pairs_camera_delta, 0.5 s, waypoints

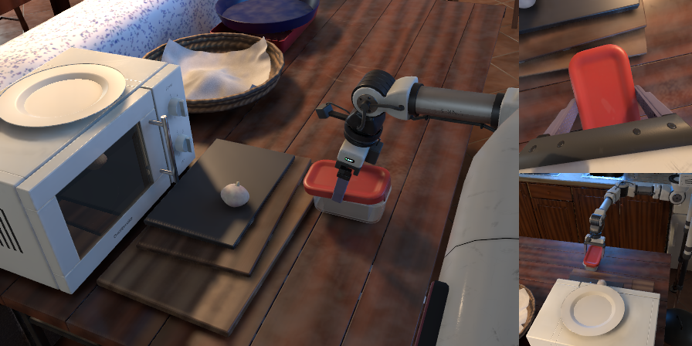R 177 12 1105, -10 67 73, 41 -64 65, 97. Camera 1561, -6 -79 -61

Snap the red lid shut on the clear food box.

position x=+9 y=+0 z=+13 rotation rx=-0.1 ry=+0.8 rz=-0.8 grip=-10
